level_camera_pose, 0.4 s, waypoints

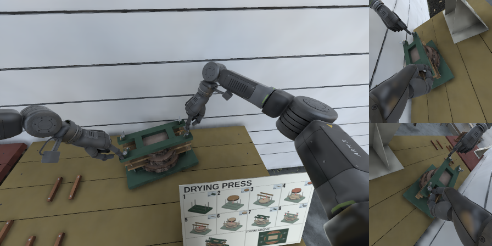R 64 475 452, 20 98 10, -87 22 -44, 0, tips 32 78 94, 26 110 121, 6 40 64, -10 37 59, -22 37 55. L -297 475 265, -20 98 -9, -87 -22 -44, 0, tips 33 -78 94, 31 -111 121, 5 -40 64, -10 -37 59, -22 -37 55. Base. Camera 684, 0 73 68, 100 0 0
R516619363520598510413522456000t500500500i500500500m500500500r500500500l500500500 L426619316480598491413478456000t500500500i500500500m500500500r500500500l500500500 B500500500

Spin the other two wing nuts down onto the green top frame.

R519619358520597510413522456000i503496501 L422619321480598491413478456000i497505502
